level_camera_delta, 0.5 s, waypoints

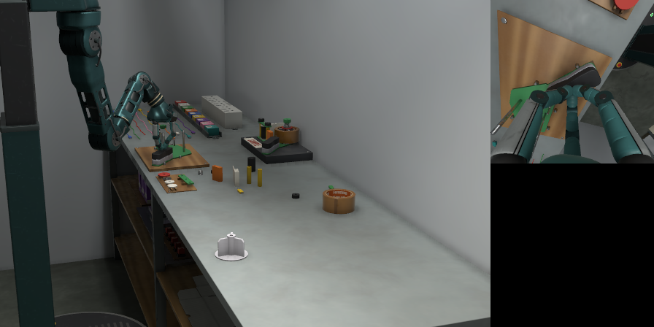R -303 651 2550, 0 100 1, -99 0 -14, 0, tips 0 -8 152, 7 4 153, -7 4 153. Base. Camera 1526, 0 27 96, 100 0 0

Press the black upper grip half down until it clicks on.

R500506502500500500500t500505498i494497497m506497496 B500500499
